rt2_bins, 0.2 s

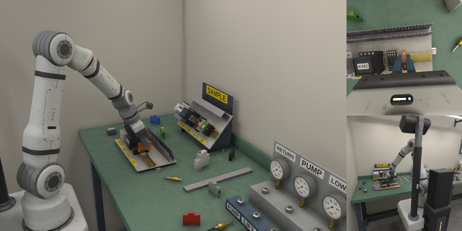R 485 195 957, 38 -1 -93, -2 -100 0, 11. Base. Camera 24 -1026 1595, 41 84 -37, 90 -44 -1

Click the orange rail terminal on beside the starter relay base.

0 128 128 127 128 128 128 255 128 128 128
